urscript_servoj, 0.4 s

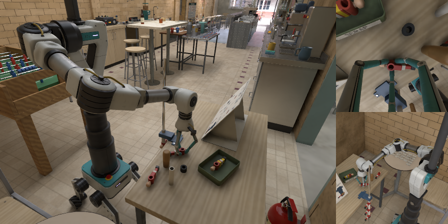R joints 77 9 -104 89 75 -74 -125, 540 90 20, 0 0 -100, -88 -47 0, 23, tips 0 -17 199, 15 8 199, -17 10 199. Torso joints 373. Base. Camera 871 -548 661, -48 72 -50, 83 56 2
servoj([1.3423, 0.1641, -1.8084, 1.5487, 1.3098, -1.2968, -2.1778])
rq_move(221)
set_thumb([0.000, -0.017, 0.199])
set_index([0.015, 0.008, 0.199])
set_middle([-0.017, 0.010, 0.199])
set_torso([0.373])
set_base([0.000, 0.000, 0.0000])

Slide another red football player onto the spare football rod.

rq_move(250)
set_thumb([0.000, -0.003, 0.194])
set_index([-0.001, 0.001, 0.192])
set_middle([0.003, -0.004, 0.190])
set_base([0.000, 0.000, 0.0002])
